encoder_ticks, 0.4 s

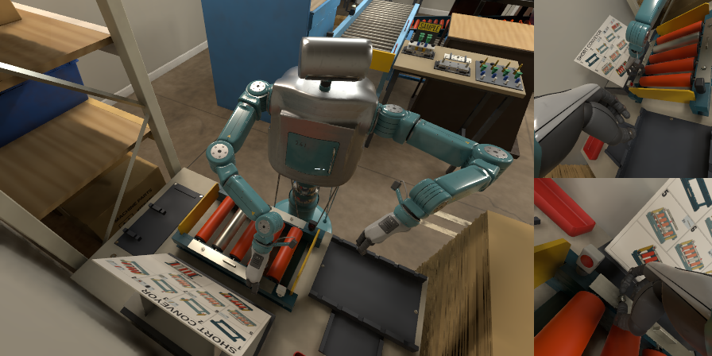R joints 84 12 -96 71 42 -69 82, 623 -55 71, 2 0 -100, 99 -17 2, 6, tips 13 32 105, 24 62 107, 7 45 71. L joints 102 68 -87 114 93 -58 2, 479 241 247, 0 -1 -100, -71 70 -1, 20, tips 15 -29 125, 21 -64 125, 4 -64 125. Torso joints 306. Base. Camera 897 58 941, -62 -20 -76, -31 95 1
3003,2185,961,2859,2522,1266,2982,6,13,32,105,24,62,107,7,45,71,3205,2820,1059,3351,3108,1384,2076,20,15,-29,125,21,-64,125,4,-64,125,306,0,0,2048

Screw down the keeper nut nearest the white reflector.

3003,2185,961,2859,2522,1266,2982,0,11,41,104,24,52,105,7,45,71,3205,2820,1059,3351,3108,1384,2076,20,15,-29,124,21,-64,125,4,-64,125,306,0,0,2048
